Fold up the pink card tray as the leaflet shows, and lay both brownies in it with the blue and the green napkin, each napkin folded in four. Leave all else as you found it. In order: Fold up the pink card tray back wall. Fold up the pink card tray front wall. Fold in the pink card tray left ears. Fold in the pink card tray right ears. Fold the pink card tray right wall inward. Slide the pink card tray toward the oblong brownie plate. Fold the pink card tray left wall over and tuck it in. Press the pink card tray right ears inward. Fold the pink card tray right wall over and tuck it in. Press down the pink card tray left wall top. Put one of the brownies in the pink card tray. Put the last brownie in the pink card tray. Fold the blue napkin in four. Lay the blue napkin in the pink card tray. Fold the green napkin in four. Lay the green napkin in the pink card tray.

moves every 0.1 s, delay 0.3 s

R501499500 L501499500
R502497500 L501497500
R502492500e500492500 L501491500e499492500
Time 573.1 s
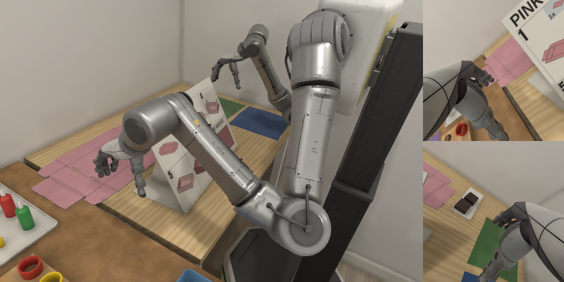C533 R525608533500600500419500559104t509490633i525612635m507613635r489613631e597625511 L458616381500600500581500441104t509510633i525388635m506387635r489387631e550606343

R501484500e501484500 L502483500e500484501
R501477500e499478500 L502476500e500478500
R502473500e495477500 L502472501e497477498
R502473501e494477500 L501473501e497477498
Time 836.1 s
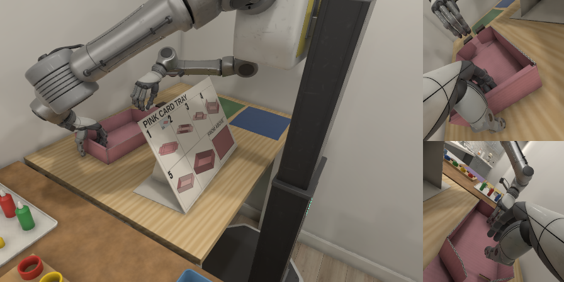C533 R444632513482595475447469421020t516533634i525569636m507569635r489570631e548588546 L404653462500600500444500417064t512489634i525409635m506409635r489408631e432556384

R514503520497500502500t500499502i501498501m500496501 L502499501t499504500i500496500m500496500r500496500
R514503519498500502500t500506498i500497499m500498499 Lt500501500i500499500m500499500r500499500
R511507514t500501500i500499500m500499500 L502499501t499504500i500496500m500496500r500496500
R507511509499500500500 Lt500501500i500499500m500499500r500499500
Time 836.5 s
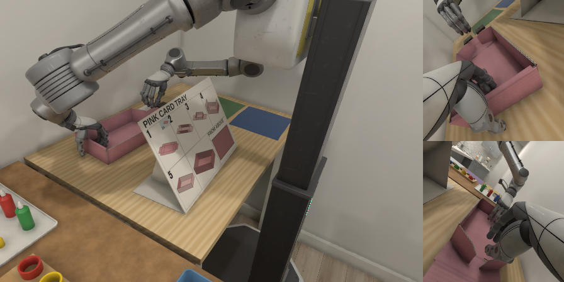C533 R450633522480594471448465422012t516536634i524565635m507565635r489566631e554588549 L405652462500600500444500417070t512492634i525406635m506406635r489405631e432556384

R505513506 L502500501t499504500i500496500m500496500r500496500
R504512505 Lt500501500i500499500m500499500r500499500
R503507503 Lt499504500i500496500m500496500r500496500
Lt499507500i500494500m500493500r500493500
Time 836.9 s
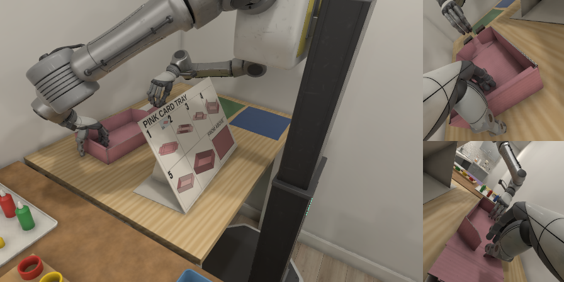C533 R455636528479593469448462423008t517539634i525563636m507563635r489564631e558589550 L405652463500600500444500417076t511495634i525403635m506403635r489402631e432557384

Lt498510500i500493501m500490501r500490500
Lt498510499i500491500m500490500r500490500
Lm500493500
Li500496499
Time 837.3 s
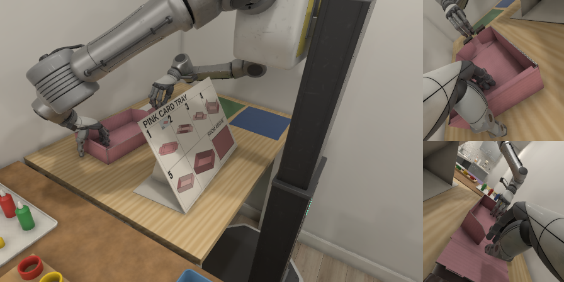C533 R455640530479593469448462423009t516538635i525563636m507563636r489564631e558589549 L405653463500600500444500417086t510500634i525398635m506398635r489397632e432557384

hold
hold
L501501500
L501504500
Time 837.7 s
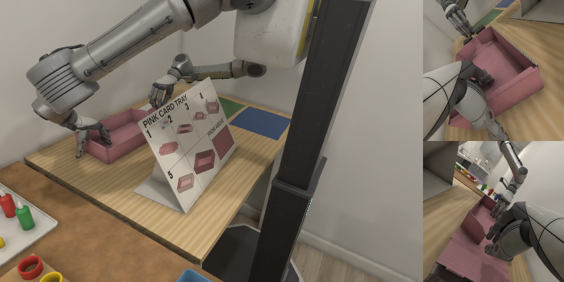C533 R456640530479593469448463423009t516538635i525563636m507563636r489564631e558589549 L405653463500600500444500417104t509510633i525388635m506387635r489387632e432557384

L502506500
L501505500
L501505499499501501500
hold
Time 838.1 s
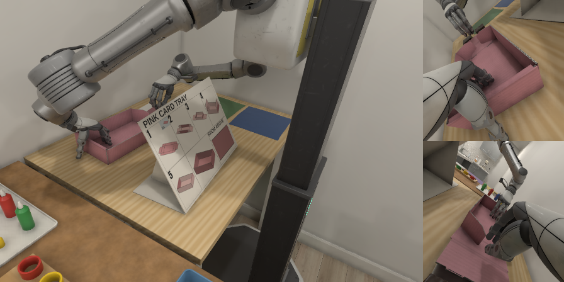C533 R456640530479593469448463423009t516538635i525563636m507563636r489564631e558589549 L405654463500600500444501417104t509510633i525388635m507387635r489387632e433557385

hold
hold
L502504499
R500500500
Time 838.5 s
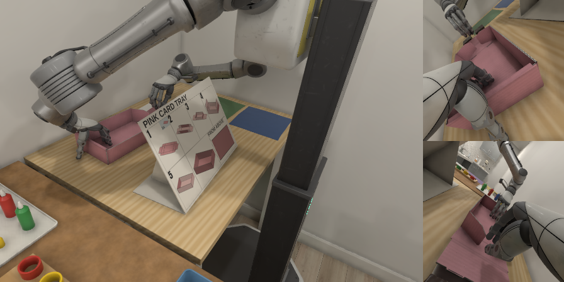C533 R456640529479593469448462423009t516538635i525563636m507563636r489564631e557589549 L405654463500600502444502417104t509510633i525388635m507388635r489387632e433558385

hold
R500500500 Lm500499502
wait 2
Lm499498501
R500503500
R500510499
R500515499
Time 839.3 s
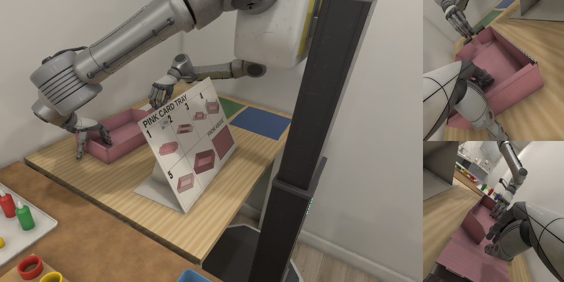C533 R455640529479593469448462423009t516538635i525563636m507563636r489564631e557589549 L405654463500600502444502417104t509510633i525388635m507388635r489387632e433558385

R500516500 Lm500497501
R499512497
R496506492
R493501489
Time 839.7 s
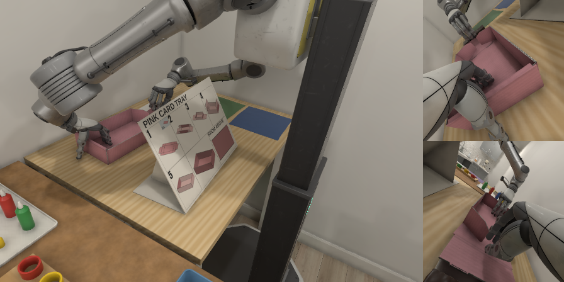C533 R455645529479593469448462423009t516538635i525563636m507563636r489564631e556589548 L405654463501600502444502417104t509510633i525388635m506388635r489387632e433558385

R492499487e491502492
R493499488e492502492 Lm500497500
R494499490
R495499492
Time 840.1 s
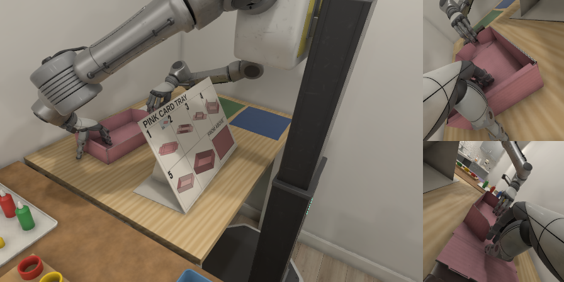C533 R453647526479593469448463423009t516538635i525563636m507563636r489563631e553590546 L405654463501600502444502417104t509510633i525388635m507388636r489387632e433558385

R496499492
R496498492
R495498492
R496499493 Lm499497501
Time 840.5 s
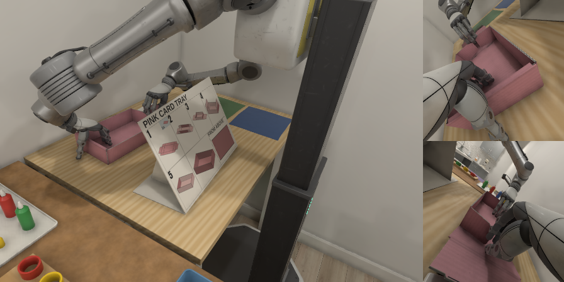C533 R450647522479593469448463423009t516538635i525562636m507563636r489563631e551590543 L405654463501600502444502417104t509510633i525388635m507387635r489387632e433558385

hold
hold
hold
hold
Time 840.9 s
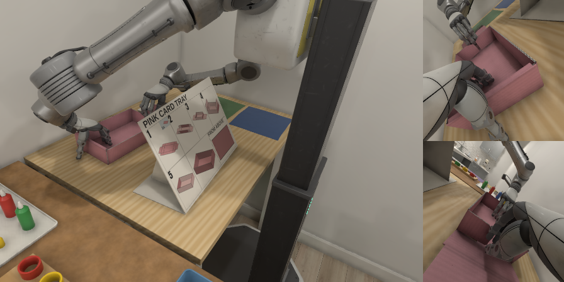C533 R448647519479593469448462423009t516538635i525562636m507563636r489563631e549590542 L405654463501600502444502417104t509510633i525388635m506387635r489387632e433558385

R497499494
R494499488 Lm500496500
R493499484
R495499484
R497499483
R499500483
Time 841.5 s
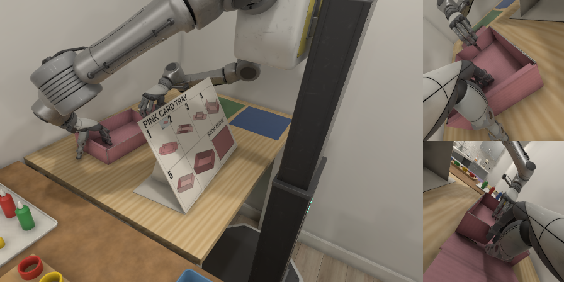C533 R447647516479593469448463423008t516538635i525562636m507563636r489563631e548591541 L405654463501600502444502417104t509510633i525388635m506388635r489387632e433558385

R500500483
R502500484
R503499484
R505499485
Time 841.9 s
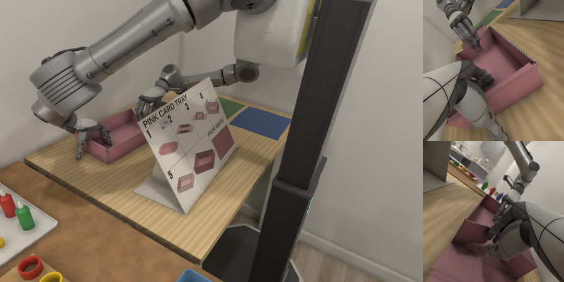C533 R445647509479593469448463423008t516538635i525562636m507563636r489563631e547591538 L405654463501600502444502417104t509510633i525388635m507387635r489387632e433558385

R506500487
R506500489i501501500
R505499492 Lm500497501
R504499496
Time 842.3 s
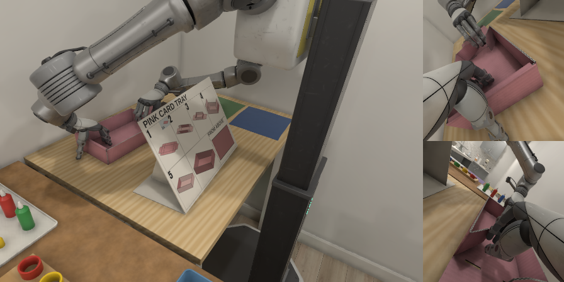C533 R445647502479593469448463423008t516538635i525562636m507563636r489563631e549593536 L405654463501600502444502417104t509510633i525388635m507387635r489387632e433558385

R503500499i500501500
R502500500
hold
hold
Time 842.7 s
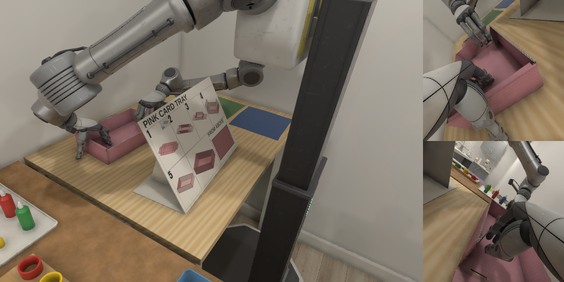C533 R447646499479593469448463423009t516538635i525563635m507563636r489563631e551594534 L405654463501600502444502417104t509510633i525388635m507387635r489387632e433558385

R497492508e495498502
R494485515
R495483518
R498485518
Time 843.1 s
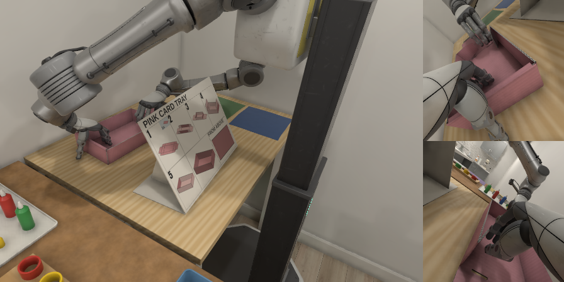C533 R447647499479593469448463423009t516538635i525563635m507563636r489563631e551594534 L405654463501600502444502417104t509510633i525388635m507387635r489387632e433558385

R499485517 Lm499497500
R499486516i500499500
R500491510
hold
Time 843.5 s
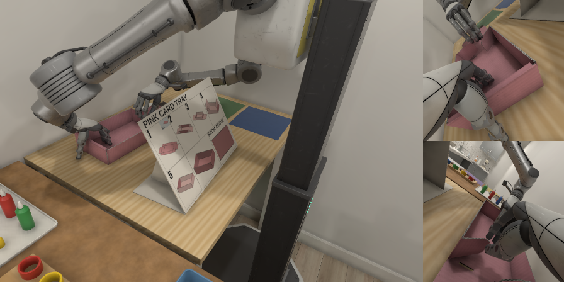C533 R445640506479593469448463423009t516538635i525563635m507563636r489563631e550592538 L405654463501600502444502417104t509510633i525388635m507387635r489387632e433558385

hold
R501499500
hold
hold
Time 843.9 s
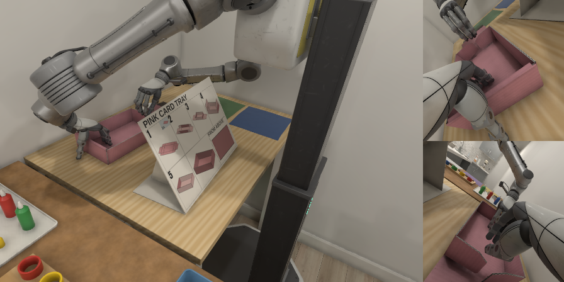C533 R445637509479593469448463423009t516538635i525562635m507563636r489563631e549591541 L405654463501600502444502417104t509510633i525388635m506387635r489387632e433558385

R503500512
R506500523
R508500529 Lm500498501
R508501529
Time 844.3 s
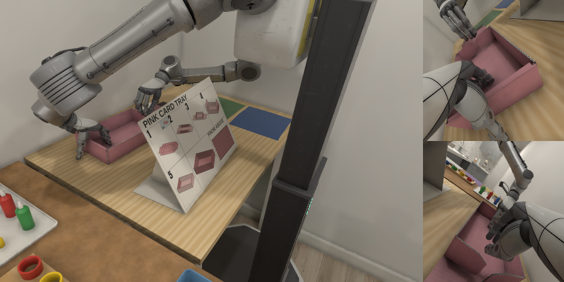C533 R445637509479593469448463423009t516538635i525562635m507563636r489563631e549591541 L405654463501600502444502417104t509510633i525388635m506387635r489387632e433558385

R507501529
R506502526
R504509516 Lm500497501
R503516505
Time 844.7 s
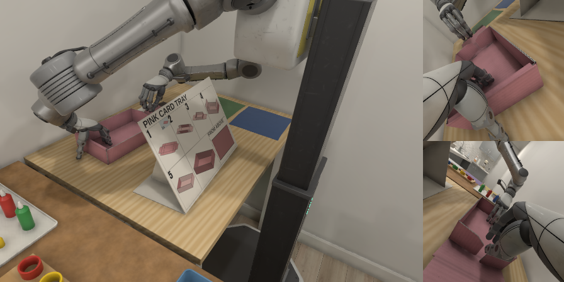C533 R448637521479593469448462423009t516538635i525562635m507563636r489563631e551589546 L405654463501600502444502417104t509510633i525388635m506388635r489387632e433558385

R501520498
R501519497
R500512492
R500504486e498504490 Lm500497501
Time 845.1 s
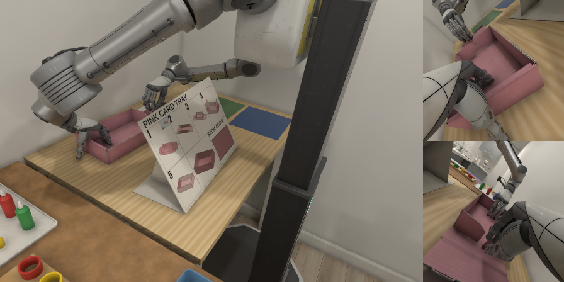C533 R449641527479593469448462423009t516538635i525562635m507563636r489563631e551588547 L405654463500600502444502417104t509510633i525388635m507388635r489387632e433558385

R498500483
R496499482
R493499483
R492499484 Lm500496500
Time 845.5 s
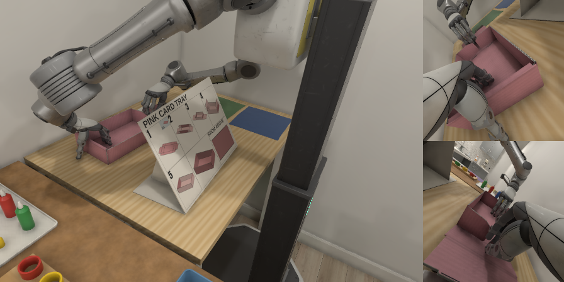C533 R449646523479593469448462423009t516538635i525562635m507563636r489563631e550589544 L405654463501600502444502417104t509510633i525388635m507388636r489387632e433558385

R490499486
R488499488
R487499490
R486499492
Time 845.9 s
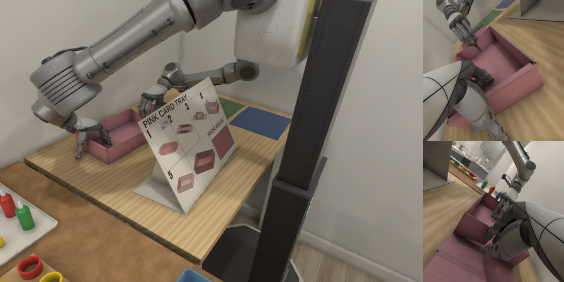C533 R445646515479593469448463423008t516538635i525562635m507563636r489563631e548590541 L405654463501600502444502417104t509510633i525388635m507387636r489387632e433558385

R485499493 Lm499497500
R485500495
R485500497r499500501
R486499498
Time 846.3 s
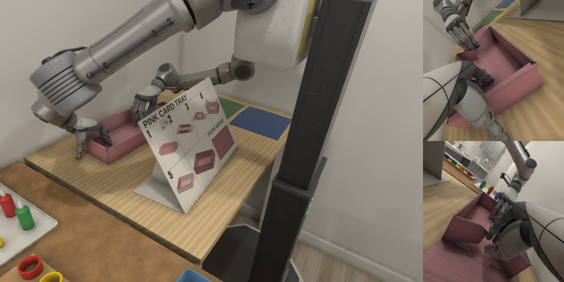C533 R439646511479593469448462423008t516538635i525562635m507563636r489563631e542589539 L405654463501600502444502417104t509510633i525388635m507387635r489387632e433558385

R487499500
R488499500r500501500
R491499501
R497498501
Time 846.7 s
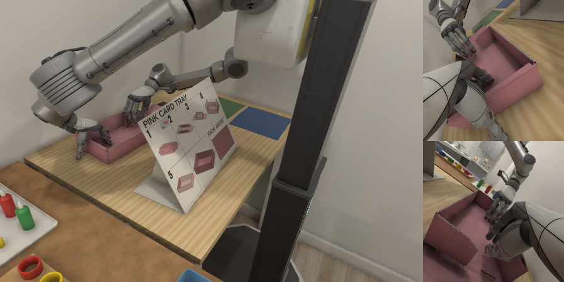C533 R433646510479593469448462423008t516538635i525562635m507563636r488563632e535587537 L405654463501600502444502417104t509510633i525388635m506387635r489387632e433558385

R507492501 Lm500497501
R516485501
R520483502r501500500
R519483504
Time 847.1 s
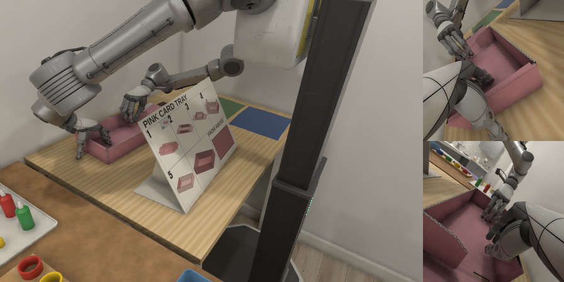C533 R430646510479593469448462423008t516538635i525562635m507563636r488563632e530585536 L405654463501600502444502417104t509510633i525388635m506387635r489387632e433558385

R517484505e516504506
R515485505
R509490503
R504496501
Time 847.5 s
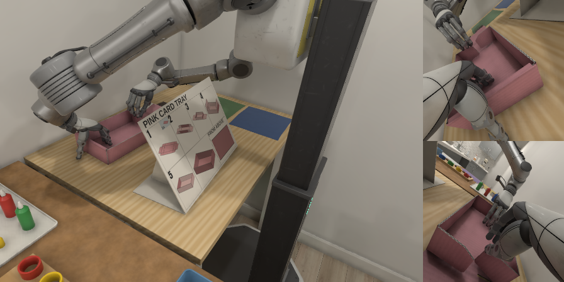C533 R437639511479593470448463423008t516538635i525562635m507563636r489564632e540588540 L405654463500600502444502417104t509510633i525388635m506387635r489387632e433558385

hold
R501500500
hold
R502499502t500499500i500502500m500501500r500501500
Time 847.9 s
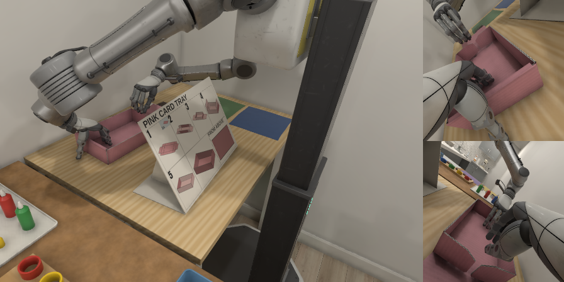C533 R440636512479593469448463423008t516538635i525562635m507563636r489564632e544589542 L405654463501600502444502417104t509510633i525388635m506387635r489387632e433558385

R506495507498500501500t500498500i500504500m500503500r500503500 L500504497
R509491511497500502500t500499500i500502500m500501500r500501500 L497504493
R511489513496500503500t499496500i500504500m500504500r500504500 L496504491
R511490514496500503500t500499500i500501500m500501500r500501500 L496504491m499502501
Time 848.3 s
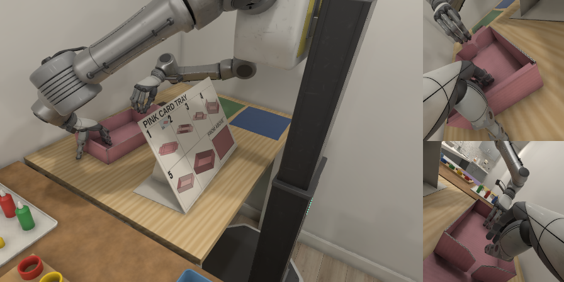C533 R441635512479593469448462423010t516537635i525563635m507563636r489564632e545589542 L405654463501600502444502417104t509510633i525388635m507387635r489387632e433558385

R511495513497500502500t499496500i500504500m500504500r500504500 L496503491m499506501
R510500512497500502500t500499500i500501500m500501500r500501500 L495502490m500510502
R509502513497500502500t499496500i500504500m500504500r500504500 L495502490m500512502
R509502513t500499500i500501500m500501500r500501500 L495503490m500513502
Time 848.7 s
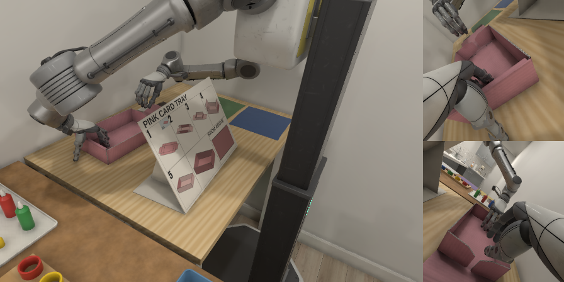C533 R445631518475590464450456426016t516535635i525567635m507566636r489567632e549589544 L403655461501600502444502417104t509510633i525387635m506377634r489387632e433558385

R509502512498500501500t499496500i500504500m500504500r500504500 L495503490m500513502
R509503512497500502500t500499500i500501500m500501500r500501500 L495503489m500514502
R510503512t499496499i500504500m500504499r500503500 L495503489m500514502
R509502512498500501500t500499499i500501500m500501499r499500500 L495503490
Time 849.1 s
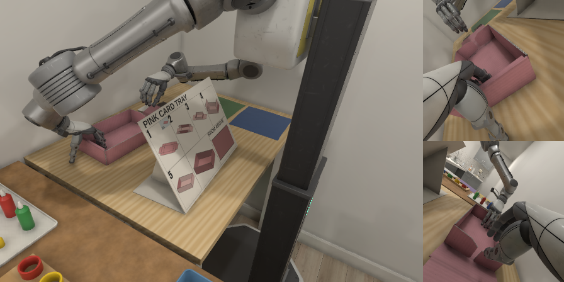C533 R448632522473588461451453427022t515532635i525570635m507570636r489570632e553590545 L401654458501600502444502417104t509510633i525387635m506381634r489387632e433558384

R509502512498500502500t499496500i500503500m500504500r500504500 L495503490m500512503
R508502511498500502500t499494500i500506500m500506500r500506500 L495503490
R505501507
R502500502m500503500 L499504495
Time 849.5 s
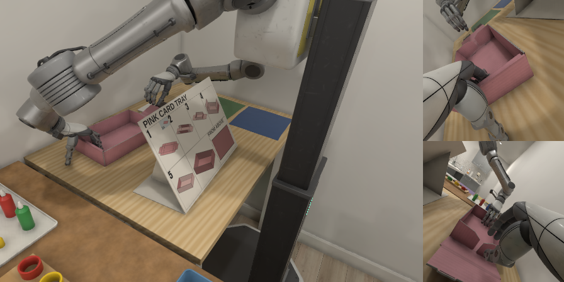C533 R452633528471586458452449429028t515529634i525573635m507573635r489573632e555590546 L399654454501600502444502417104t509510633i525387635m506387634r489387632e433557383

hold
Lm500506502
Lm500505502
hold
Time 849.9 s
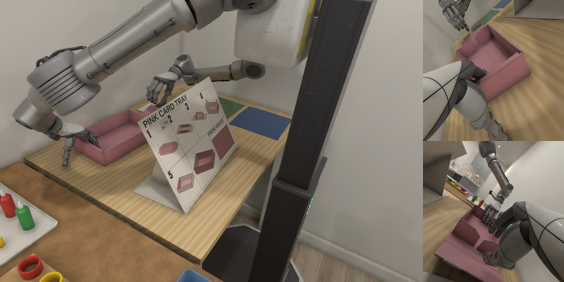C533 R454634530470585457453447430039t514523634i525579635m507578635r489579632e556590547 L398654452501600502444502417104t509510633i525388635m506391635r489387632e433557382

R503501503 L501502498m500504501e497497504
R508503510 L502497499e496494500
R511505515 L505495504m500503501
R513505515 L509496512m500501501
R510507512 L512498517m500496499
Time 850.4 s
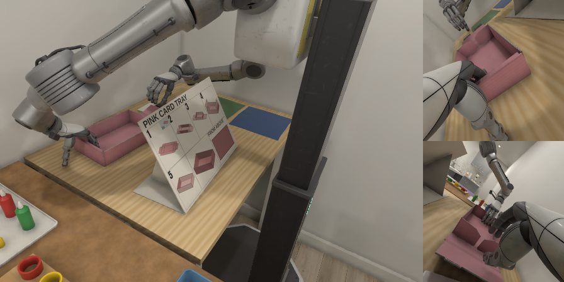C533 R454634531470585457453447429040t514523634i525579635m507579635r489579632e556590547 L398654452501600502444502417104t509510633i525388635m506390636r489387632e433557382

R506511506 L513499517m500495498
R502514502 L510500513
R501515500 L505503506m500498499
R501515500 L502505501m500499500
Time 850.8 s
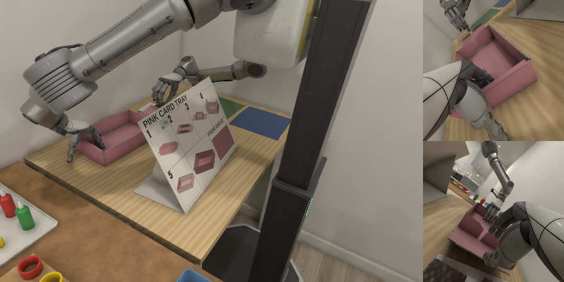C533 R458637537470585457453447430040t514523634i525579635m507579635r489579632e559589549 L401653457500600500444500417104t509510633i525388635m506391636r489387632e432556382

R502514500500500500500 L502506500
R501510500 L502506500
R500505500
R500501500 Lm500498501
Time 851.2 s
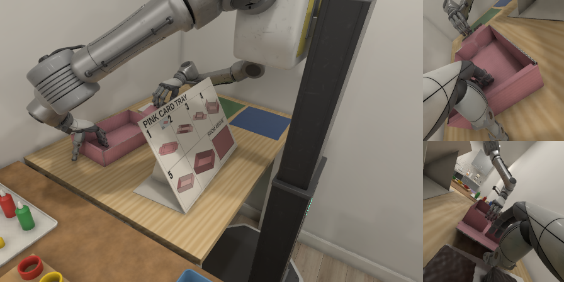C533 R458644537470585456453447430040t514523634i525579635m507579635r489579632e556589548 L403654460500600500444500417104t509510633i525388635m507388635r489387632e432557384

Lm500498502
hold
R499499497 Lm499497502
R496500493
